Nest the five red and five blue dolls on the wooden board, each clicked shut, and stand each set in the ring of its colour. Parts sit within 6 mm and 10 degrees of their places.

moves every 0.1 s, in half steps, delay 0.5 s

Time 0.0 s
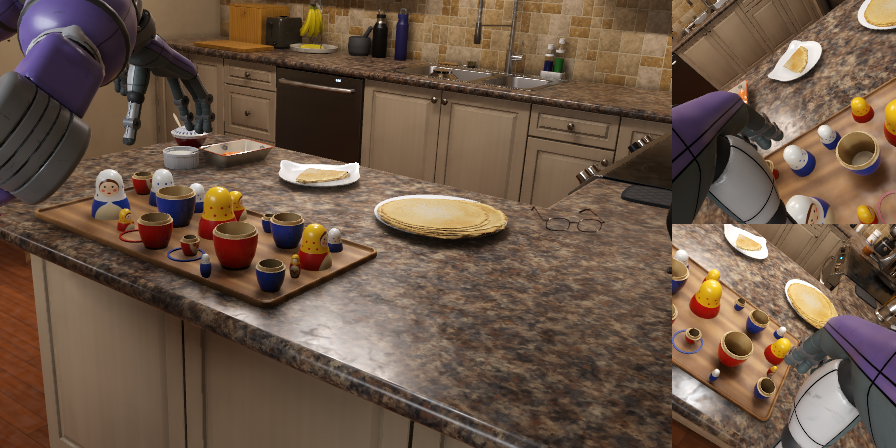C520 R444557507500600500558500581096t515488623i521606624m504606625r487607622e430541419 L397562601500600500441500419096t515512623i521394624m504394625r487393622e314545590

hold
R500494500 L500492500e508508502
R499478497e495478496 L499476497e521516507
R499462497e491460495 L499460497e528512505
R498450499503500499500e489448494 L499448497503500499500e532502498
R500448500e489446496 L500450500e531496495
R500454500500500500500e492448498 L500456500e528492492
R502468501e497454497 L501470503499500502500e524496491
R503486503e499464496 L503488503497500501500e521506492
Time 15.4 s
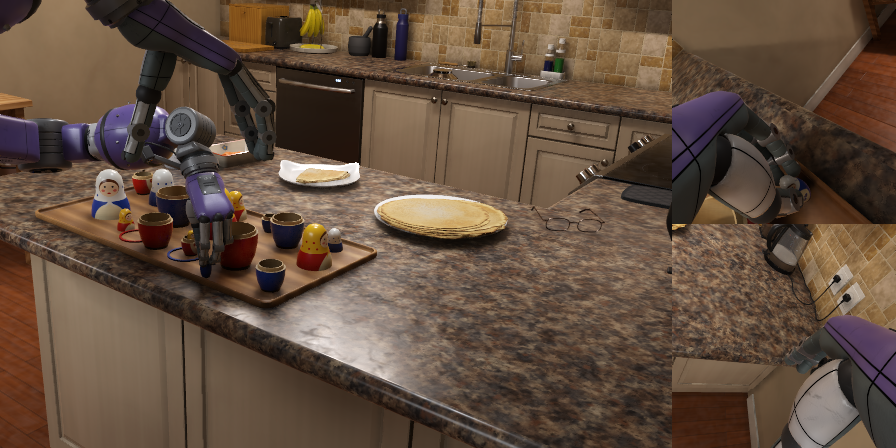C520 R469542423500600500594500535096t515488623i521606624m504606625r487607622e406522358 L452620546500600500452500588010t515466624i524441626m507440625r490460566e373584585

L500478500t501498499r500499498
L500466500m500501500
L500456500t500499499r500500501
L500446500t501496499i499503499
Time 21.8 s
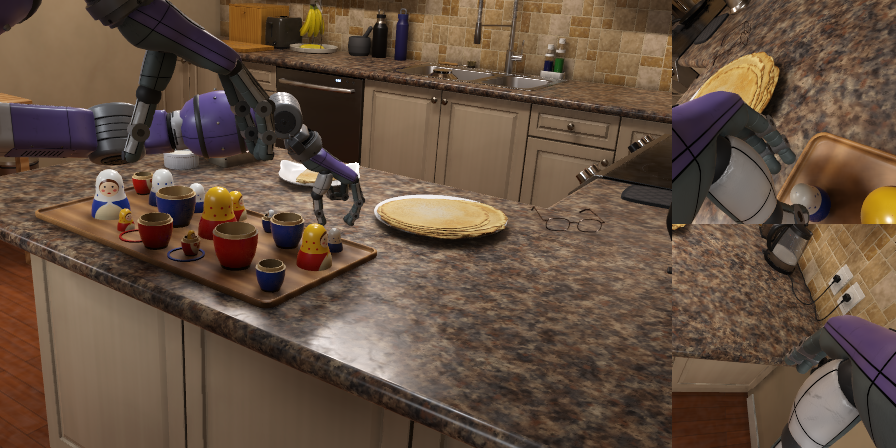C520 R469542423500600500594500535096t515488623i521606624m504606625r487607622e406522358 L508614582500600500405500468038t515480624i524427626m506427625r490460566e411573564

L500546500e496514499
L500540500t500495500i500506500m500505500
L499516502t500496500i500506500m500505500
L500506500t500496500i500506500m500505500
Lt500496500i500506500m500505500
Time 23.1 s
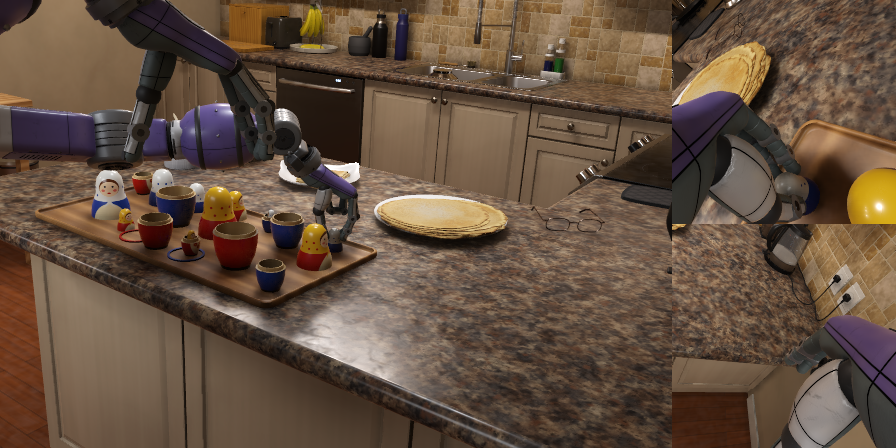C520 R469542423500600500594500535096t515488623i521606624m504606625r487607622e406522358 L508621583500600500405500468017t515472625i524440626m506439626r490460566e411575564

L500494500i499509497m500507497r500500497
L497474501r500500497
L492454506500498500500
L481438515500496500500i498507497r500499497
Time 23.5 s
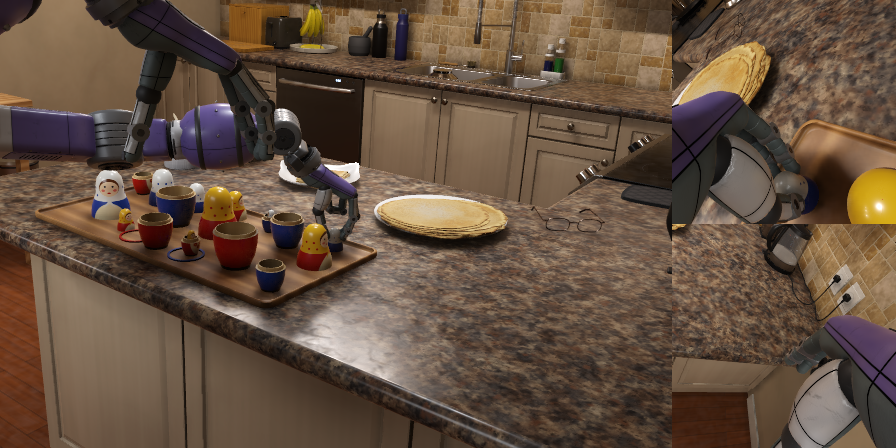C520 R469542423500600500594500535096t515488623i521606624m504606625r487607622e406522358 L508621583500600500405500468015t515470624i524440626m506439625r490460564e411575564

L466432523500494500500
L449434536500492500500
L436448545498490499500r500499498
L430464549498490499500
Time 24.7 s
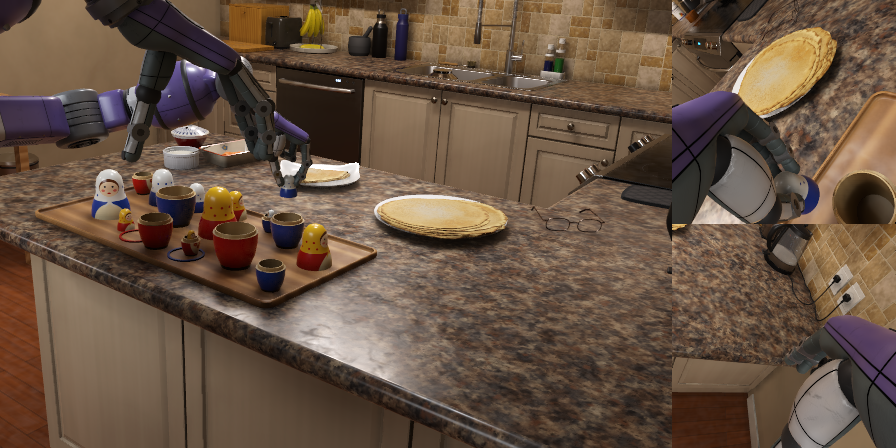C520 R469542423500600500594500535096t515488623i521606624m504606625r487607622e406522358 L483600600500600500411500455015t515470624i524440625m506439625r490457555e390571582

L500506500
L500502500
hold
hold
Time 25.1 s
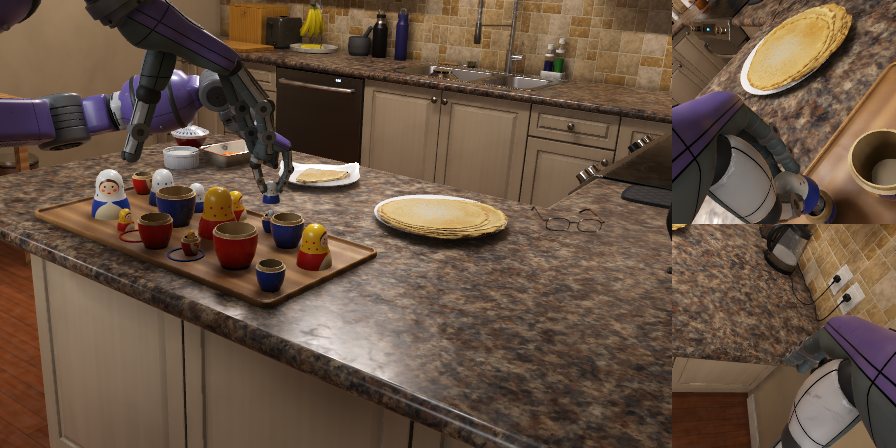C520 R469542423500600500594500535096t515488623i521606624m504606625r487607622e406522358 L476606605500600500412500452015t515470624i524440625m506439625r489456555e381573586

hold
L501516498
L503532499
L503532499
L500522500
hold
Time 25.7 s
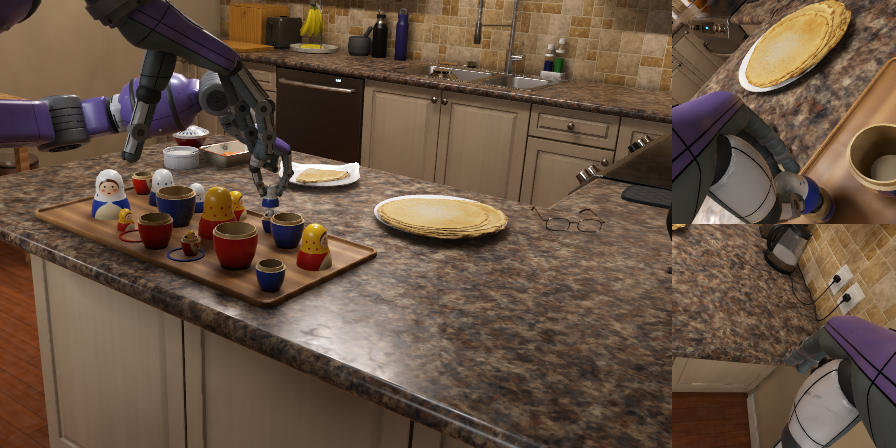C520 R469542423500600500594500535096t515488623i521606624m504606625r487607622e406522358 L476607605500600500412500452015t515470624i524440625m506439625r489456555e381574586

hold
hold
L500500500
hold
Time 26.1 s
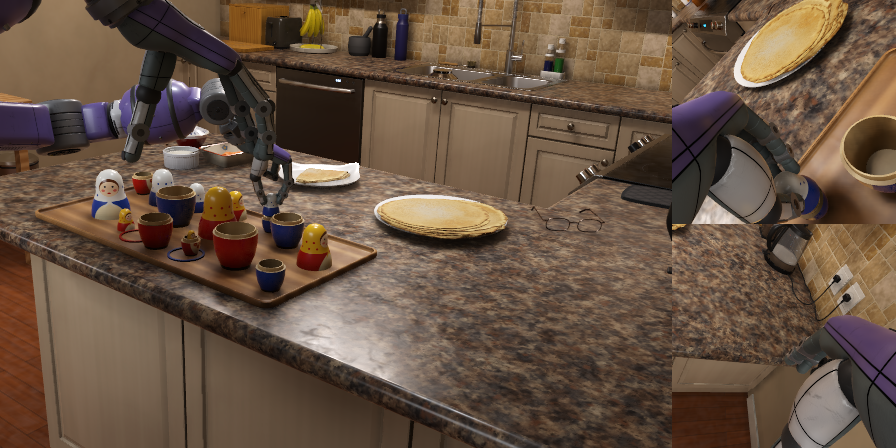C520 R469542423500600500594500535096t515488623i521606624m504606625r487607622e406522358 L476612605500600500412500452015t515470624i524440625m506439625r489456555e381576585

L500504500
L500508500
L500510500
L500510500
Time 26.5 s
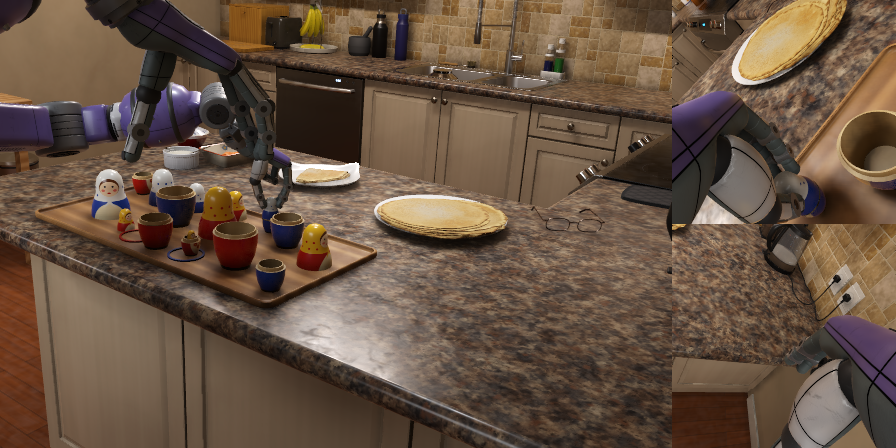C520 R469542423500600500594500535096t515488623i521606624m504606625r487607622e406522358 L476613605500600500412500452015t515470624i524440625m506439625r489456555e381576585

L500510500
L500510500
hold
hold
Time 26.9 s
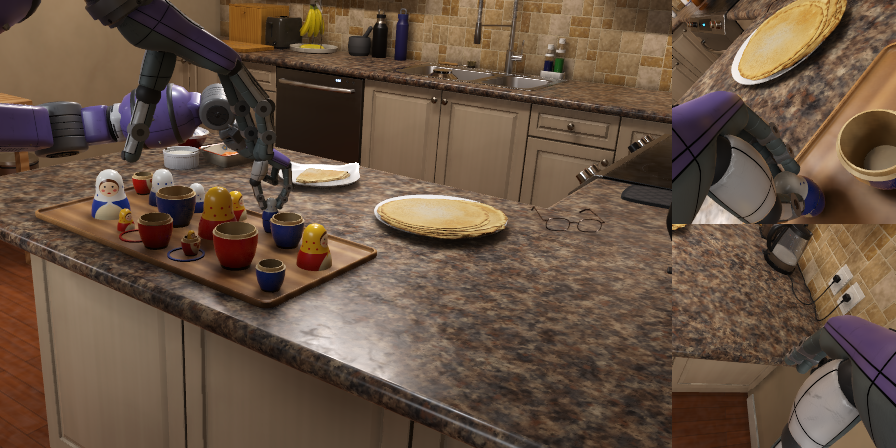C520 R469542423500600500594500535096t515488623i521606624m504606625r487607622e406522358 L476614605500600500412500452015t515470624i524440625m506439625r489456555e380577585

L498504499
L498494499
L499474497
L501450492
L502426473500504500500
L505414451500506500500e512466502
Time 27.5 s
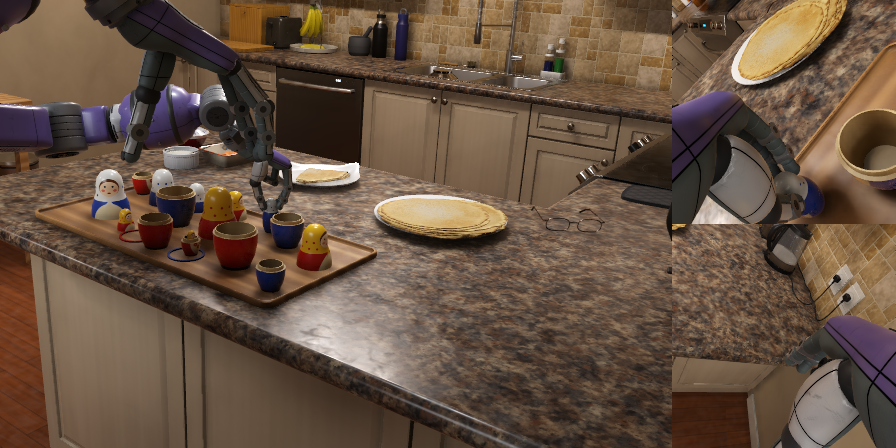C520 R469542423500600500594500535096t515488623i521606624m504606625r487607622e406522358 L476614605501600500412501452015t515471624i524441625m506439625r489456555e380577585

L505416430500508500500i499506499e515466500
L506432416499508502500
L507440404498510499500
L508452402498510499500
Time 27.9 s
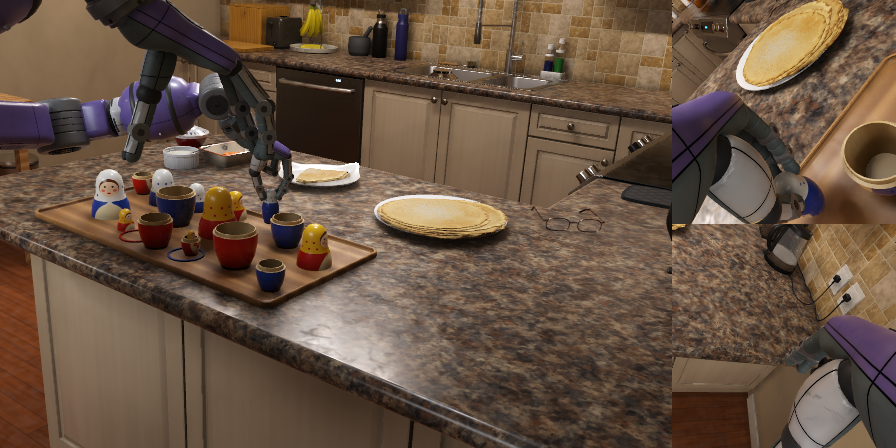C520 R469542423500600500594500535096t515488623i521606624m504606625r487607622e406522358 L476607603500600500412500452015t515470624i524441625m506439625r489456555e381575585

L508462402499512502500
L507472404499512502500
L508488402500510500500e531494482
L508504402500510500500e529500482
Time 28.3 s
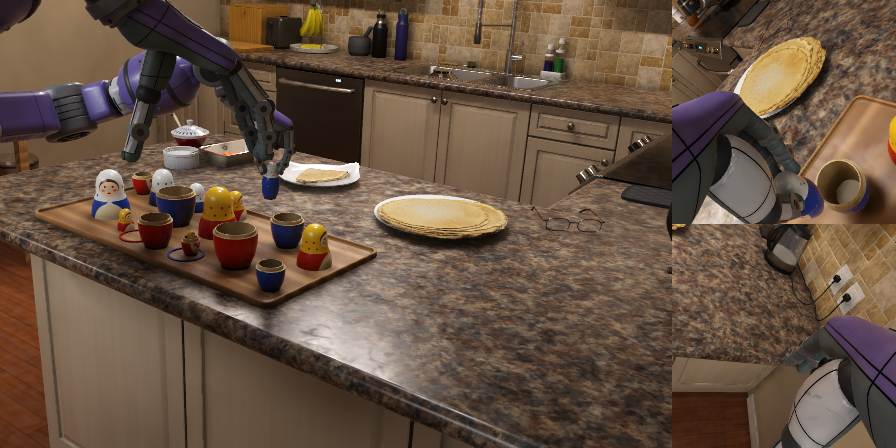C520 R469542423500600500594500535096t515488623i521606624m504606625r487607622e406522358 L477590587500600500409500458015t515470624i524440626m506439625r489456555e384569585

L506522403500512500500e529510480
L507538406499510502500e530520478
L506556416497508501500
L505566426498508499500
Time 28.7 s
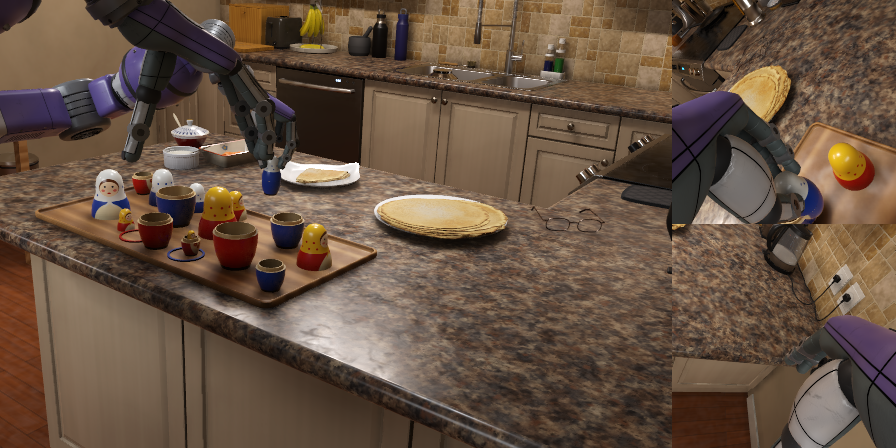C520 R469542423500600500594500535096t515488623i521606624m504606625r487607622e406522358 L479583566500600500406500465015t515470624i524440626m506439625r489456555e391566582

L503558451500506500500
L503544471500504500500
L500524485
hold
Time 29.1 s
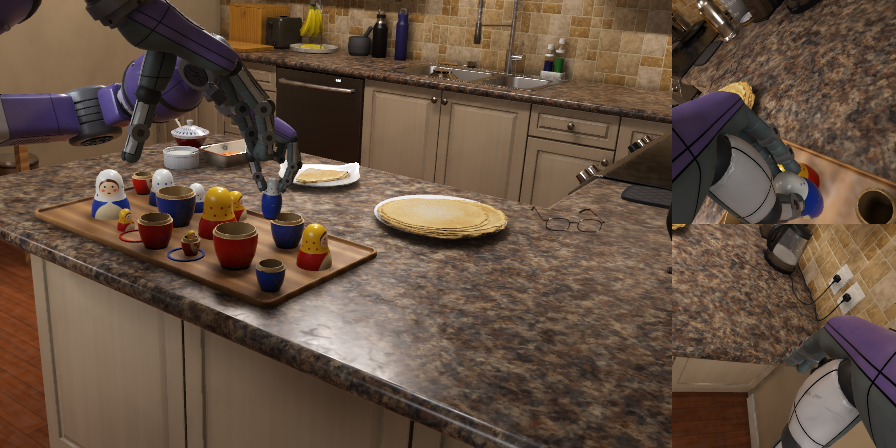C520 R469542423500600500594500535096t515488623i521606624m504606625r487607622e406522358 L480588545500600500404500473015t515470624i524440626m506439625r489456555e398568578

hold
hold
hold
L501500503
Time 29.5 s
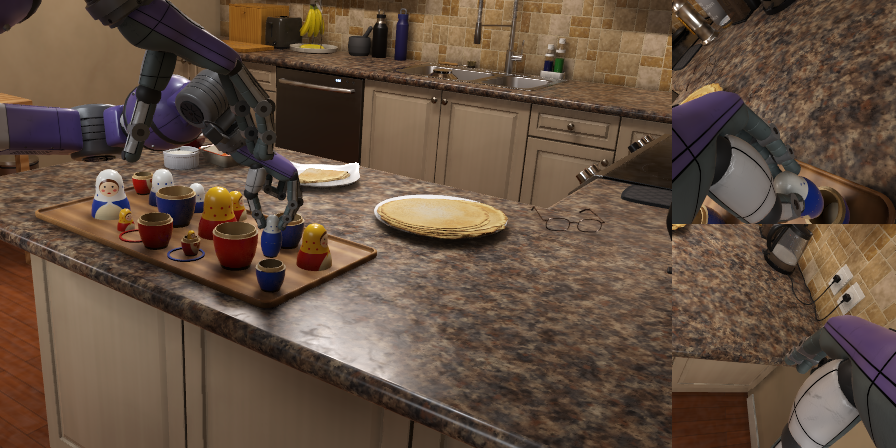C520 R469542423500600500594500535096t515488623i521606624m504606625r487607622e406522358 L481600535500600500403500476015t515470624i524440626m506439625r489456555e400575574

hold
L499500502
hold
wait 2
L498518499499500496500
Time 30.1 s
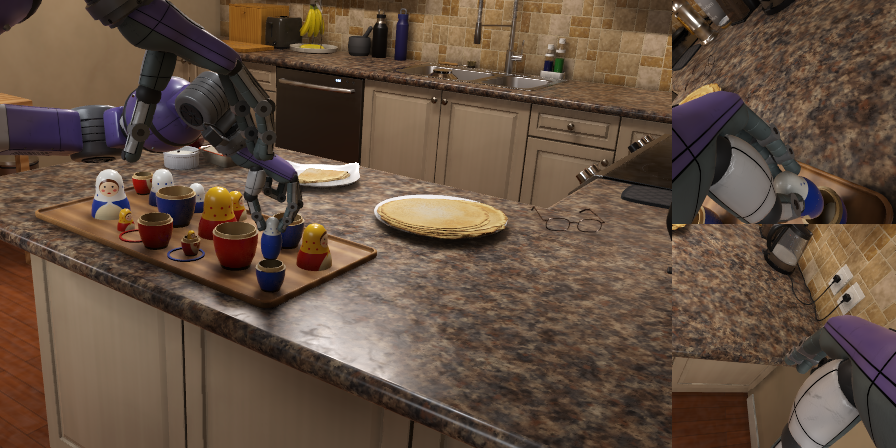C520 R469542423500600500594500535096t515488623i521606624m504606625r487607622e406522358 L481600535500600500403500476015t515470624i524440626m506439625r489456555e400575574

L498536499499500491500
L497552501
L500556500
L500544500501500498500
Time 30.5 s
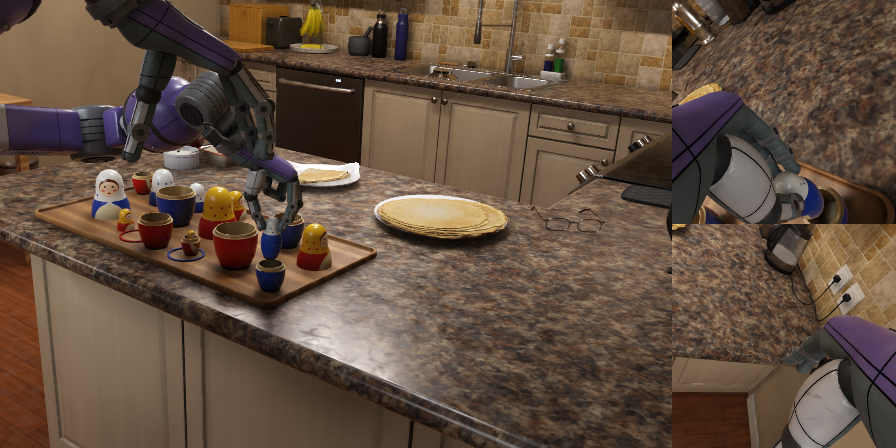C520 R469542423500600500594500535096t515488623i521606624m504606625r487607622e406522358 L481600535500600500403500476015t515470624i524440626m506439625r489456555e400575574

L500522500
L500508500
Le499494502
hold
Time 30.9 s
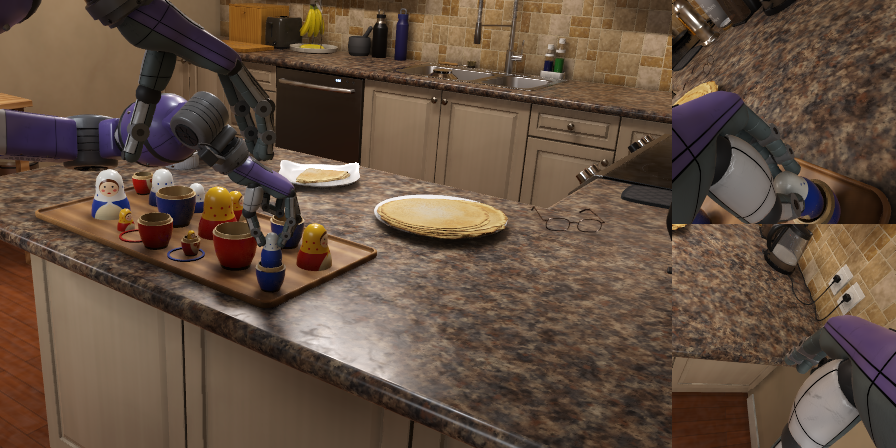C520 R469542423500600500594500535096t515488623i521606624m504606625r487607622e406522358 L481609535504600499403503476015t515470624i524440626m506439625r489456555e397580575

hold
hold
hold
L500502500t501493499i499504499m500503499
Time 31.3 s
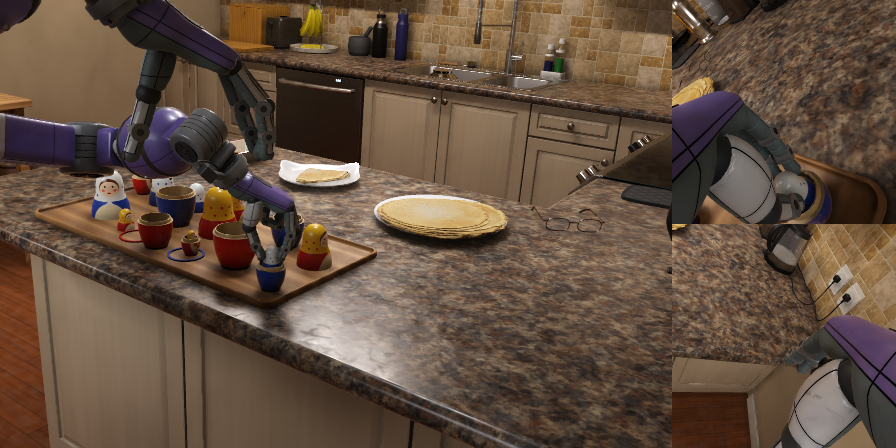C520 R469542423500600500594500535096t515488623i521606624m504606625r487607622e406522358 L481613535505600500403505476015t515470624i524440626m506439625r489456555e396583575

Lt500501500i500501500m500501500
Li500499500m500499500
L500498500t500501500i500498500m500498500
L500482500t500501500i500497500m500497500
L500464500t500502500i500497500m500497500
L497454501t500508500i500489500m500491500r500502504
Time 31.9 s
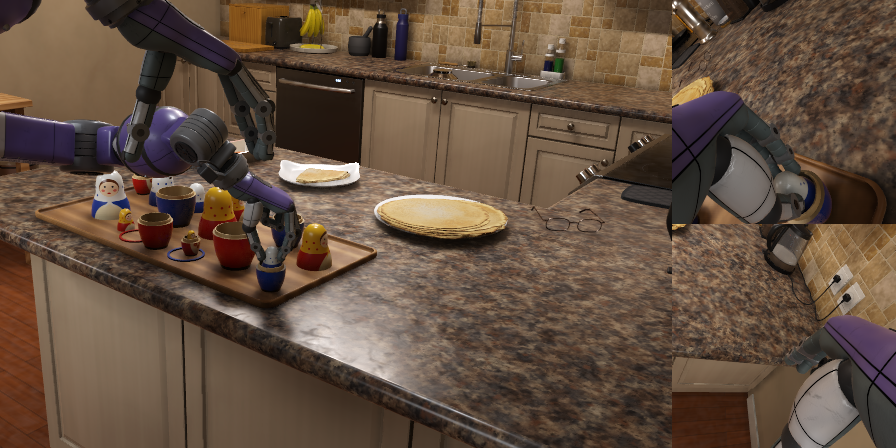C520 R469542423500600500594500535096t515488623i521606624m504606625r487607622e406522358 L481613535505600500403504476016t515470624i524440626m506439625r489456555e396582575

L492452506i500489499m500491500r500501505
L479456521499496502500t500505500r500501505
L462466534499492502500m500497500r500501506
L442474551500488500500i500499500
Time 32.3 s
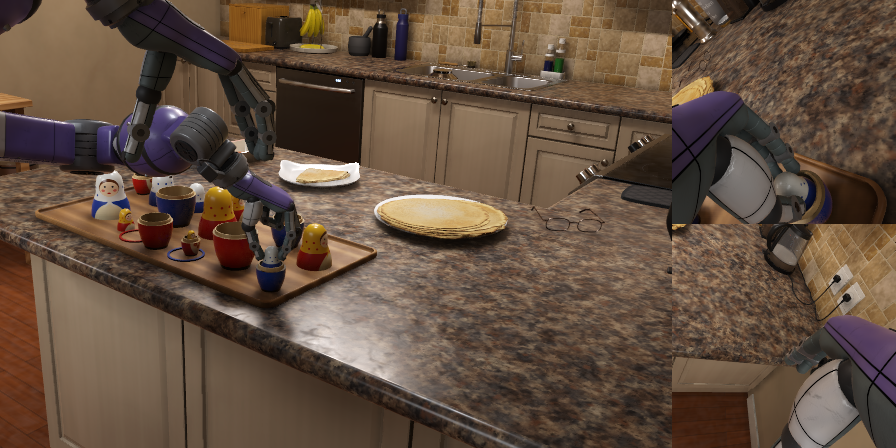C520 R469542423500600500594500535096t515488623i521606624m504606625r487607622e406522358 L481612535504600500403504476020t515472624i524438626m506437625r489456555e396581575

L428480563499486502500r501501504e430482543
L421486569499484502500e420482542
L420492573499484502500r500501502e410484539
L418500573499484502500e404482532
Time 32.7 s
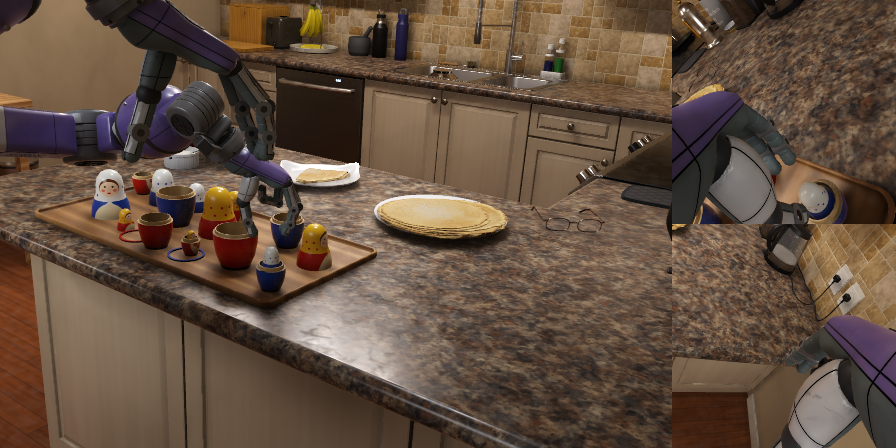C520 R469542423500600500594500535096t515488623i521606624m504606625r487607622e406522358 L478602537504600500403504475037t515480624i524427625m506428625r489458560e396577577

L419502571501484503500
L419506569501484503500
L419510571499484502500
L421512571499484504500
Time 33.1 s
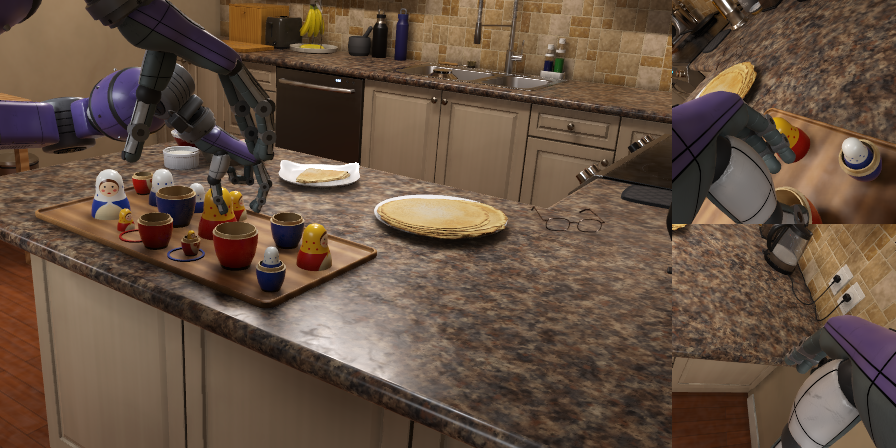C520 R469542423500600500594500535096t515488623i521606624m504606625r487607622e406522358 L464597550504600500406504465038t515480624i524426625m506427625r490459565e381574585

L421516571499484504500
L419520571499484502500
L419522571499484502500
L418526573499484502500
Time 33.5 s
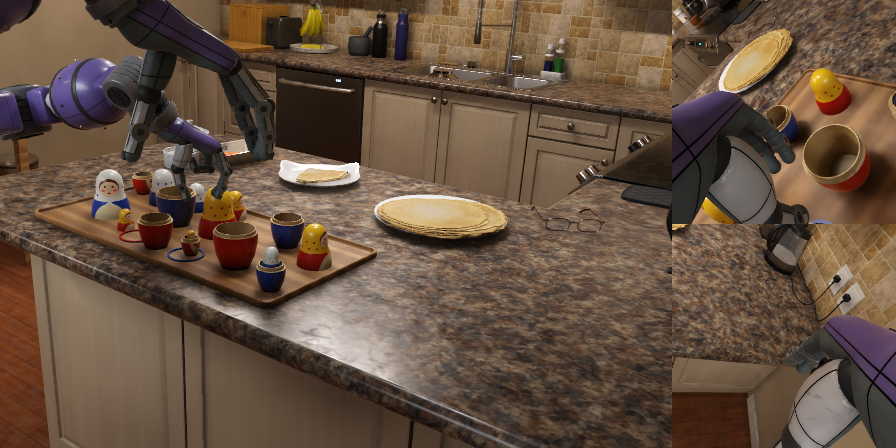C520 R469542423500600500594500535096t515488623i521606624m504606625r487607622e406522358 L446598566503600501411503454038t515480624i524426625m506427625r490460566e359570591

L421530569499484502500e421450464
L428532563499484502500e439460466
L439534554500488500500e455472471
L459536535500492500500
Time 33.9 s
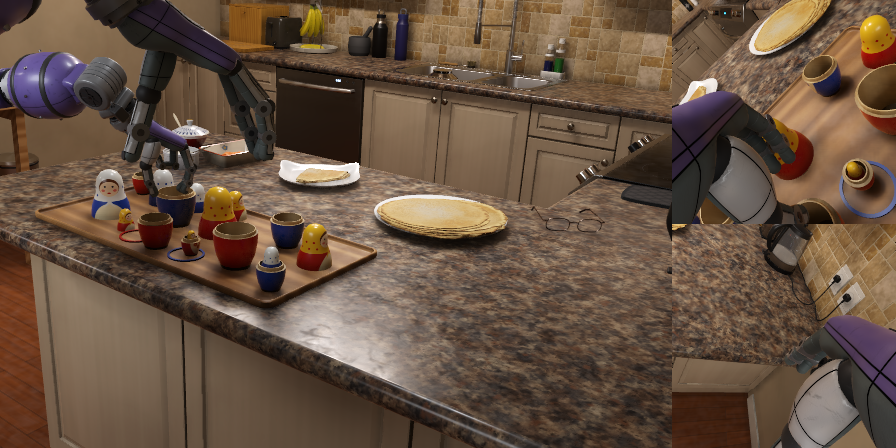C520 R469542423500600500594500535096t515488623i521606624m504606625r487607622e406522358 L428601581501600500417501444038t515480624i524426625m506427625r490460566e335560590

L476530522
L489520509501498503500
hold
L501500498500500500500
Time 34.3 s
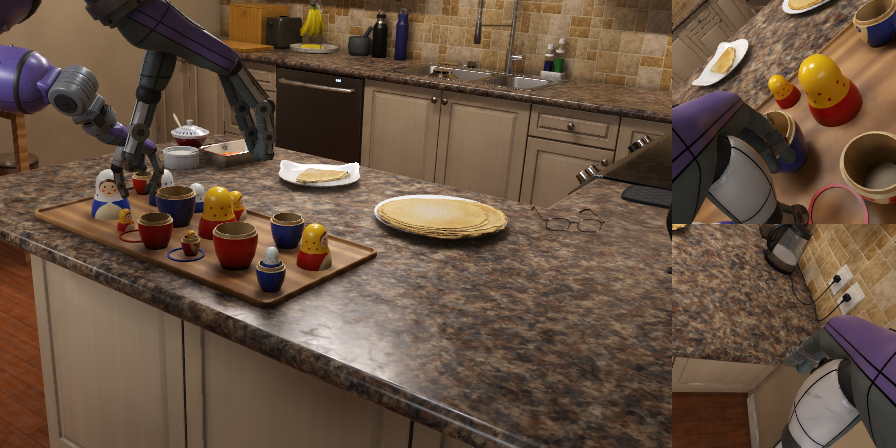C520 R469542423500600500594500535096t515488623i521606624m504606625r487607622e406522358 L411607596500600500425500434038t515480624i524426625m506427625r490460566e317549583

hold
L500500500
L502504501t500498500i500502500m500503500
L500524500t500496500i500504500m500505500
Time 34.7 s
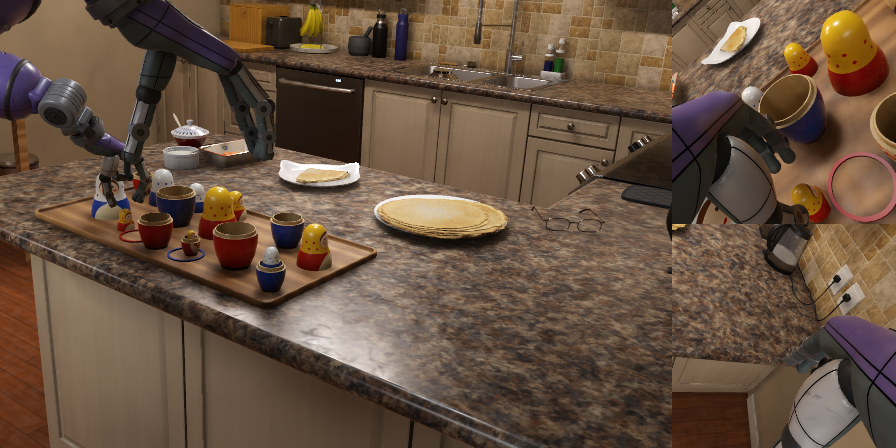C520 R469542423500600500594500535096t515488623i521606624m504606625r487607622e406522358 L404614602500600500427500431038t515480624i524426625m506427625r490460566e313546580

L500544500i500504500
L500536500t500496500i500504500m500505500
L500518500t500497500i500504500m500505500
Lt500497500i500504500m500505500
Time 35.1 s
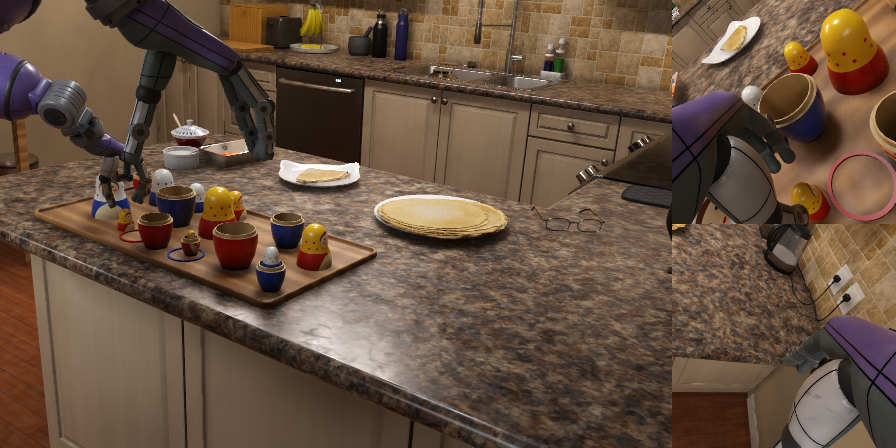C520 R469542423500600500594500535096t515488623i521606624m504606625r487607622e406522358 L404614602500600500427500431038t515480624i524426625m506427625r490460566e313546580

Lt500497500i500504500m500505500
Lt500497500i500504500m500505500
Lt500496500i500504500m500505500
L500500500t500496500i500505500m500505500
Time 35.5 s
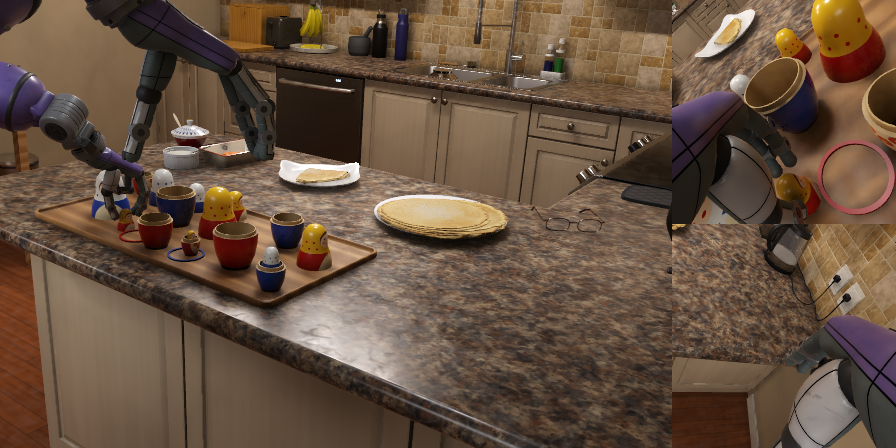C520 R469542423500600500594500535096t515488623i521606624m504606625r487607622e406522358 L404620602500600500427500431028t515475624i524431625m506433625r490460566e315548581

Lt500501500i500505500m500500499
Li500505500m500499499
Li500505500
Lt500493498i499501499m500504499r500500499
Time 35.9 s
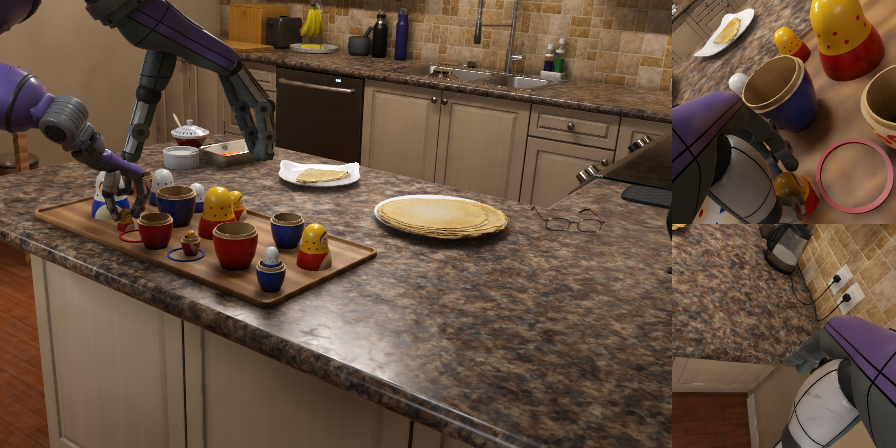C520 R469542423500600500594500535096t515488623i521606624m504606625r487607622e406522358 L404621602500600500427500431020t515473624i524436625m506439625r490460566e315548581

Lt501488498i499501499m500506499r500500497
L500494500t501490498m500504499
L503474497t501491499i499503499m500504499r500500497
L509454492t500491498i499505499m500506498r500500497
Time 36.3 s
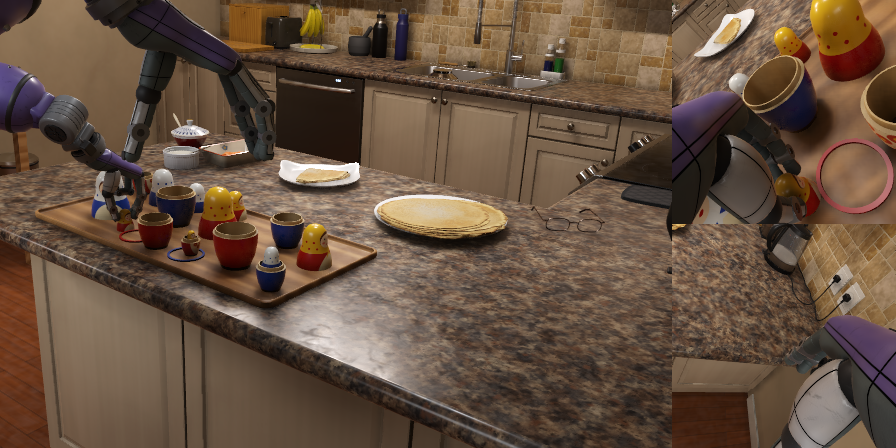C520 R469542423500600500594500535096t515488623i521606624m504606625r487607622e406522358 L404621602500600500427500431019t515474624i524441626m506439625r490460566e315548581

L523438480500502500500t500490497i499505498
L540430467500506500500r500500497
L559440452500508500500t501489497m499506497r500499497
L576452438500510500500
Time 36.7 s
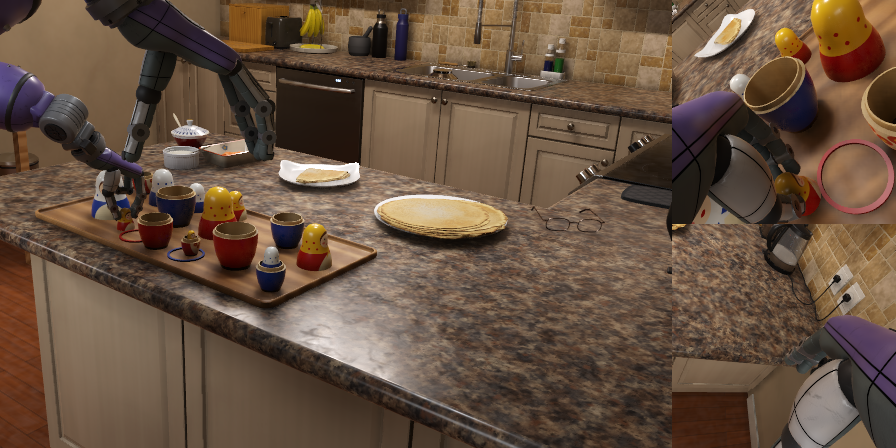C520 R469542423500600500594500535096t515488623i521606624m504606625r487607622e406522358 L404620602500600500427500431016t515471624i524440625m506440626r490460564e315548581

L585468430500512500500t501487497i499505499m499507497r500499497
L585480430500512500500t501486496i499506498m500507497r500499498
L582492434500510500500
L579502437500510500500m500508497r500499499e605552514
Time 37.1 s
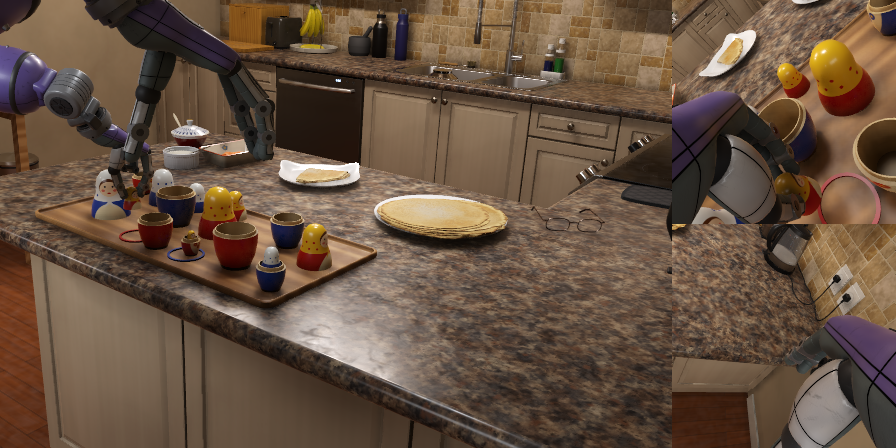C520 R469542423500600500594500535096t515488623i521606624m504606625r487607622e406522358 L411606597500600500426500433016t515471624i524441625m507440626r490460560e316548582

L562516448500508500500r500499499
L543524463500506500500
L524532478
L509530492
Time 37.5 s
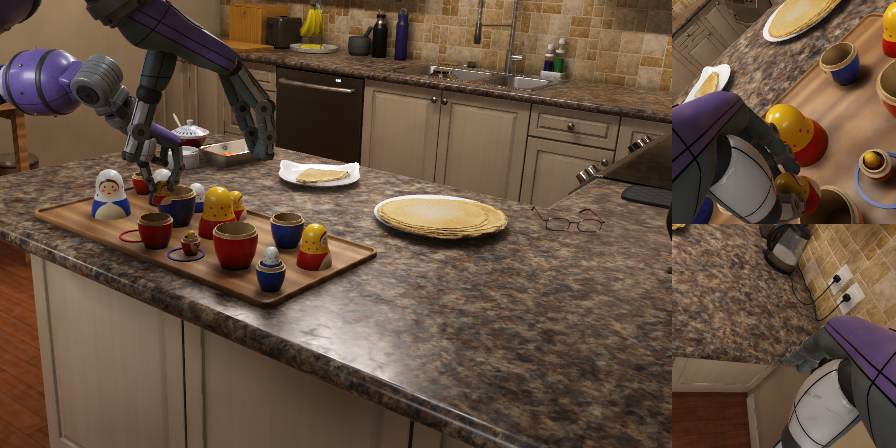C520 R469542423500600500594500535096t515488623i521606624m504606625r487607622e406522358 L429600582500600500420500440015t516471624i524441625m506441625r490458557e334560590

L503520499
hold
L500502500
hold
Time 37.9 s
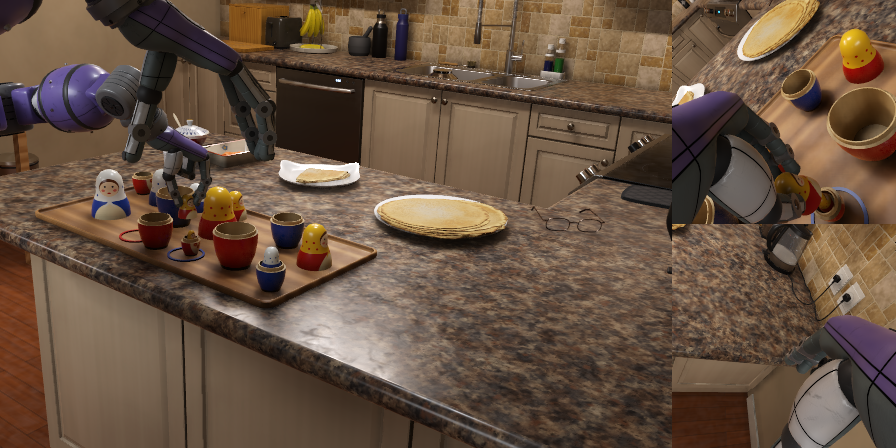C520 R470542423500600500594500535096t515488623i521606624m504606625r487607622e406522358 L441604571500600500417500444015t516471624i524441625m506441626r490457556e353570592

hold
hold
L500516500
L501532503
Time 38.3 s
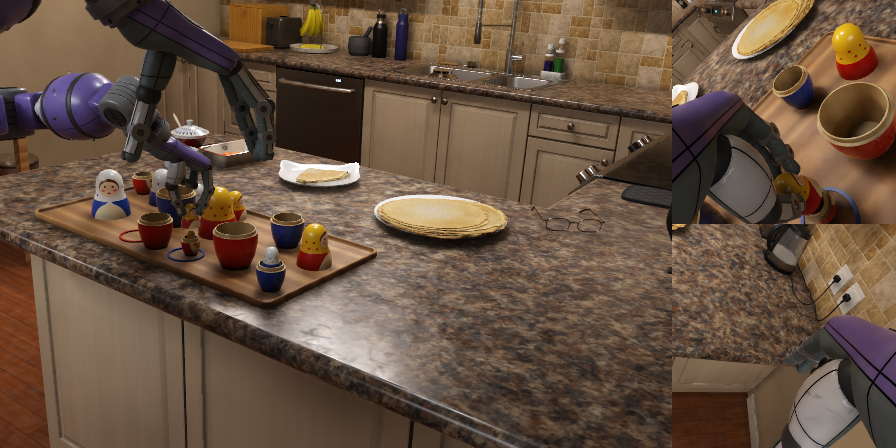C520 R469542423500600500594500535096t515488623i521606624m504606625r487607622e406522358 L442607571500600500417500444015t516471624i524441625m506441626r490457556e354571591

L501532503
L502520501
L500510500t500486496m500509495
hold
hold
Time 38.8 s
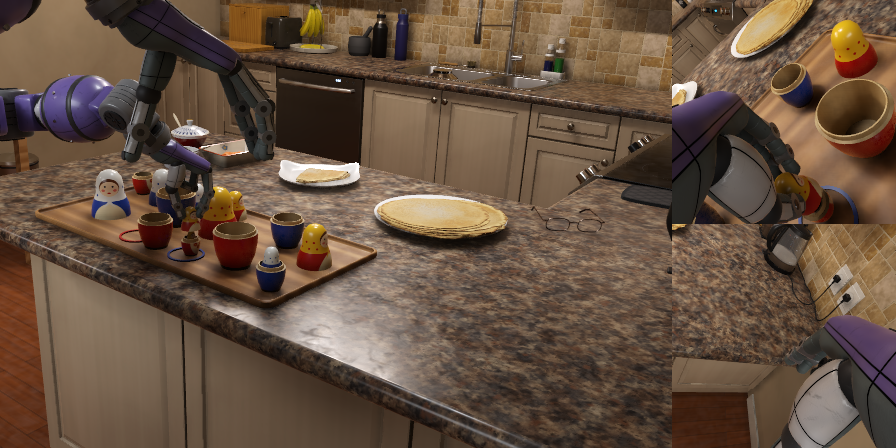C520 R469542423500600500594500535096t515488623i521606624m504606625r487607622e406522358 L442610571500600500417500444015t516471624i524441625m506441626r490457556e354572591

hold
L500506500
L500510500
L500512500
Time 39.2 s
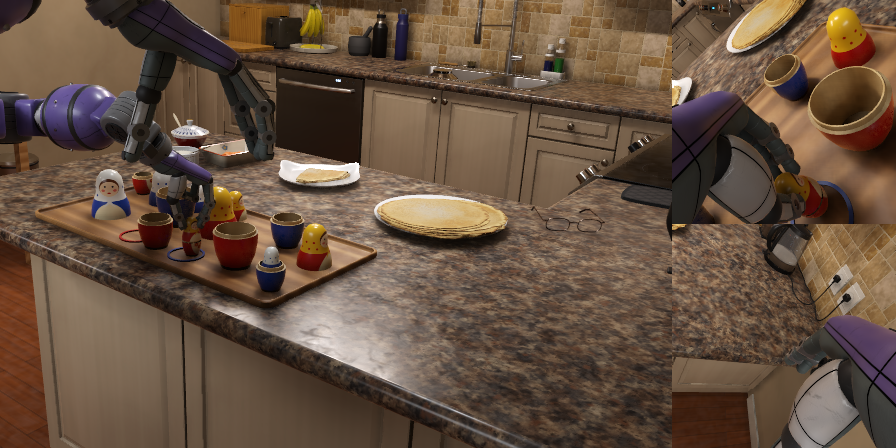C520 R469542423500600500594500535096t515488623i521606624m504606625r487607622e406522358 L442613571500600500417500444015t516471624i524441625m506441625r490457556e354573591

L500512500
hold
hold
L498504499
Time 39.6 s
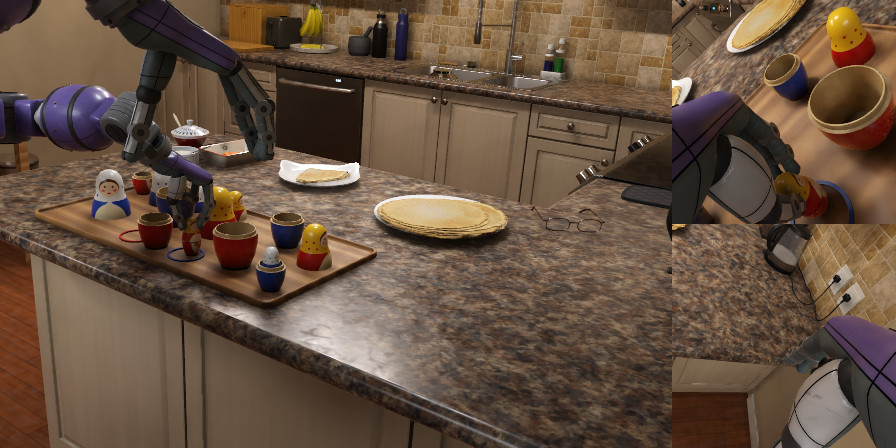C520 R469542423500600500594500535096t515488623i521606624m504606625r487607622e406522358 L442614571500600500417500444015t515471624i524441625m506441625r490457556e353573591

L498494499
L497474503
L495452509
L488438525500498500500
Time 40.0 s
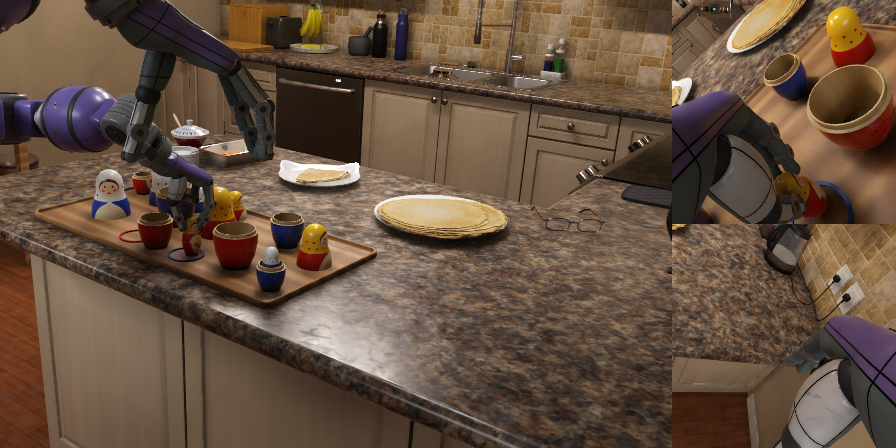C520 R469542422500600500594500535096t515488623i521606624m504606625r487607622e406522358 L442614571501600500417501444015t515472624i524441625m506441624r490457556e353573591

L479432546500494500500
L469436570500490500500
L461448588500488500500
L457460597500486500500
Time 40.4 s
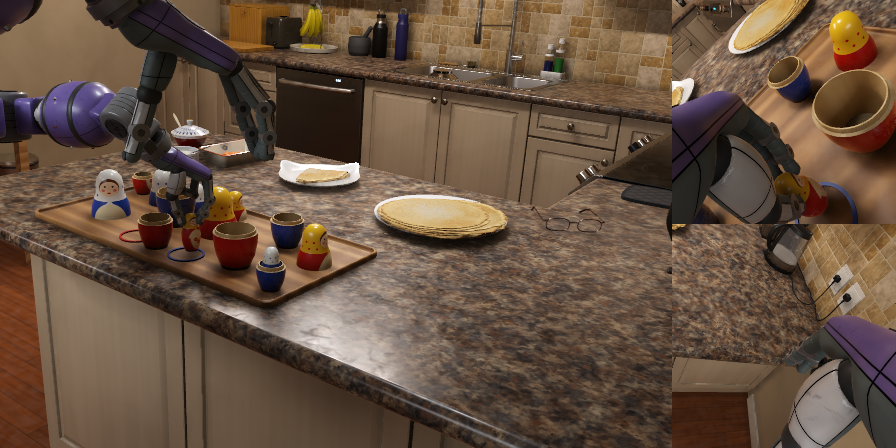C520 R469542423500600500594500535096t515488623i521606624m504606625r487607622e406522358 L442610572500600500417500444015t515471624i524441625m507441625r490457556e353573591

L454468599500486500500i499504499
L454474599500488500500
L456478599500488500500
L456484599500486500500
